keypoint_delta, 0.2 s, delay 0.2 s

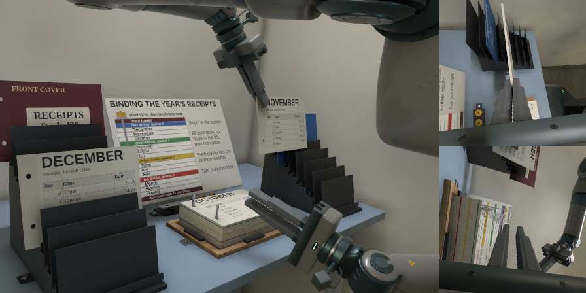R 96 262 730, -80 -29 52, 20 -95 -22, 14. L 119 84 974, 53 82 21, 66 -24 -71, 4. Base. Camera 383, 2 21 98, 100 -10 0

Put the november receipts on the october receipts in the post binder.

R490489500516433485528441471 L420506431510494490516495483 B500500500
